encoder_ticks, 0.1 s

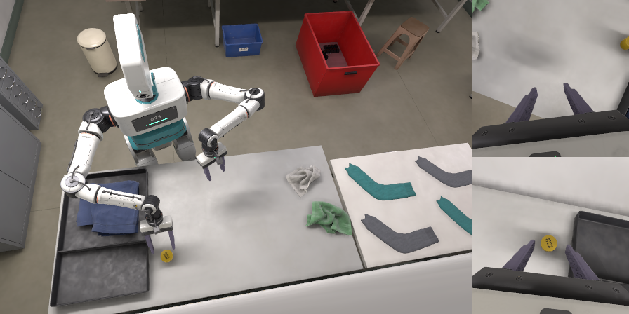R joints 93 32 -99 88 62 -73 77, 638 -187 97, 51 -13 -85, -25 -97 0, 80. L joints 111 41 -93 112 -84 92 -97, 447 161 208, 21 4 -98, 21 -98 1, 69. Torso joints 322. Base. Camera 929 -63 1429, -38 25 -89, 44 89 7
3105,2411,918,3052,2749,1214,2924,80,3306,2512,995,3325,1097,3100,945,69,322,0,0,2048

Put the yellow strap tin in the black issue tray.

3068,2398,911,3002,2722,1257,2912,76,3306,2512,995,3325,1098,3100,945,69,322,0,0,2048
